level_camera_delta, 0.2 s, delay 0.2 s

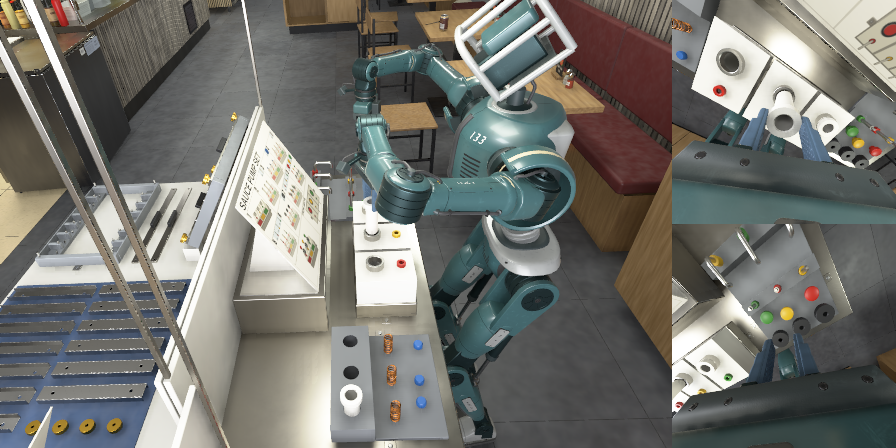R 61 650 1311, 0 100 0, 35 0 94, 27. L 55 664 951, 0 100 0, -35 0 94, 43. Base. Camera 913, -4 61 79, 100 6 0

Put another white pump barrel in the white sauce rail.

L500510500500500500490
